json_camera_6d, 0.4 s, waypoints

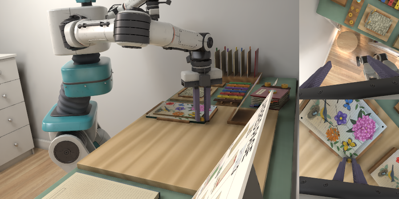R 184 61 982, 7 95 29, 99 -11 11, 21. L 30 -316 1515, 7 95 30, 9 29 -95, 128. Base. Camera 1203, -7 -95 -30
{"right": {"position": [0.184, 0.061, 0.982], "rotation": [-0.140, -0.283, 0.949, 0.988, -0.108, 0.113], "gripper": 0.021}, "left": {"position": [0.030, -0.316, 1.515], "rotation": [0.993, -0.097, 0.067, 0.093, 0.288, -0.953], "gripper": 0.128}, "base": [0.000, 0.000, 0.000]}

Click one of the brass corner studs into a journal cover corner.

{"right": {"position": [0.183, 0.049, 0.979], "rotation": [-0.141, -0.283, 0.949, 0.987, -0.109, 0.114], "gripper": 0.021}, "left": {"position": [0.030, -0.316, 1.515], "rotation": [0.993, -0.097, 0.067, 0.093, 0.288, -0.953], "gripper": 0.128}, "base": [0.000, 0.000, 0.000]}
